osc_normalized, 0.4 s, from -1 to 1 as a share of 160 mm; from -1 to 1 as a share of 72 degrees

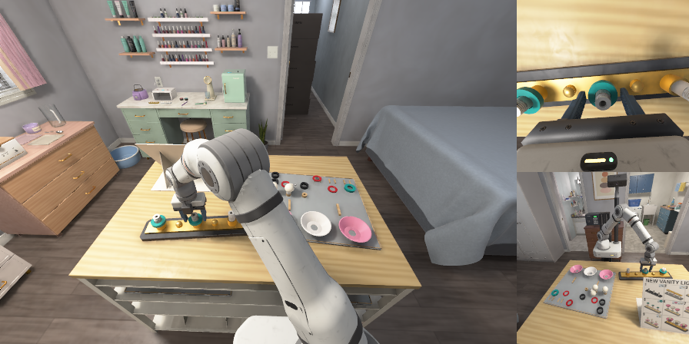R 476 419 892, 0 -1 -100, 10 -100 1, 64. Base. Camera 9 153 1514, 78 2 -63, 3 -100 0

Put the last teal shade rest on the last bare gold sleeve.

[0.003, -0.011, 0.255, 0.000, 0.000, 0.000, -0.16, 0.000, 0.000, 0.000]
